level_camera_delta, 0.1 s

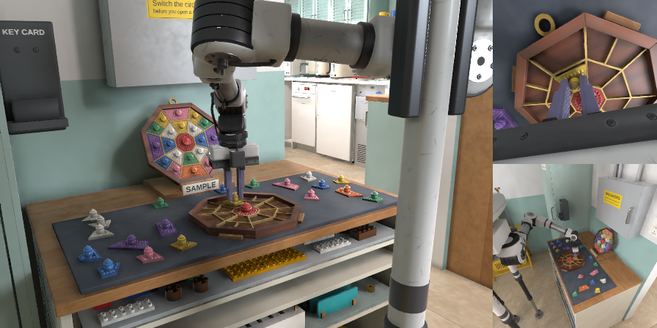R -36 316 963, 0 100 0, 96 0 29, 15. Base. Camera 365, -1 24 97, 100 3 0

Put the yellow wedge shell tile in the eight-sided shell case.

R500508500500500500485
